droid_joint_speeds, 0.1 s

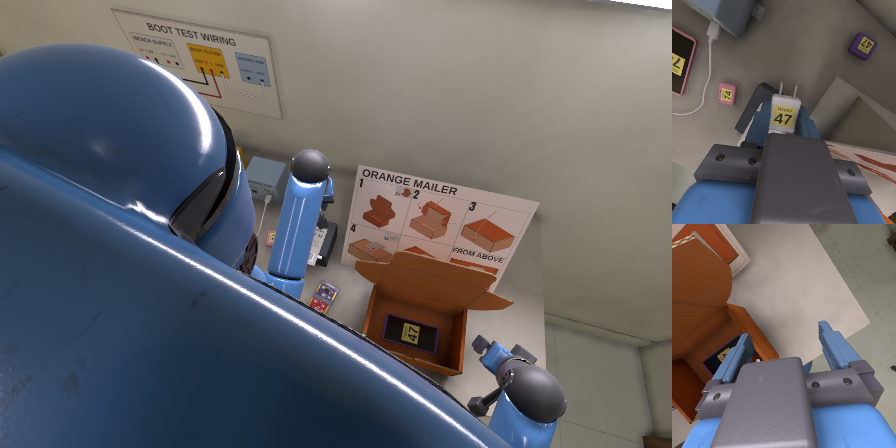R joints -15 -23 132 -6 -86 14, 353 -162 956, 42 0 -91, 0 -100 0, 94. L joints 27 -6 123 -5 -104 18, 363 390 971, 17 18 -97, 73 -69 0, 37. Torso joints 767. Base. Camera 49 44 1680, 38 33 -87, 67 -74 1

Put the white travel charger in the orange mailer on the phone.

[0.00, 0.01, -0.01, 0.00, 0.00, 0.00, 0.00, -0.38, -0.63, 0.54, -0.03, 0.04, 0.14, 1.00, 0.000, 0.000, 0.000, 0.00]
